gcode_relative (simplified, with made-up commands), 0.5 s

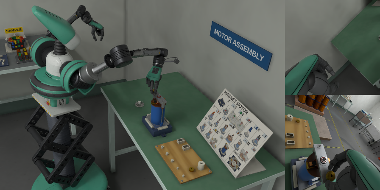R 399 -431 234, -2 1 -100, -87 -50 1, 26, tips 13 22 124, 24 62 124, 6 64 125, -10 43 56, -22 41 51. L 410 183 338, -1 0 -100, -91 42 1, 8, tips 15 -31 124, 15 -63 126, 7 -44 74, -10 -40 66, -22 -39 59. Base. Camera -630 -1512 1161, 55 64 -54, 77 -64 3

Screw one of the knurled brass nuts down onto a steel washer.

T1 G91 G1 X-0.3 Y2.4 Z1.4 A-0.3 B-0.9 C22.6 S26.7
T1 M100 (index) 0.0 1.5 0.0
T1 M100 (middle) 0.0 1.7 0.1
T1 M100 (ring) 0.1 -0.7 1.2
T2 G91 G1 X0.0 Y0.0 Z0.0 A0.0 B0.0 C0.0 S7.3
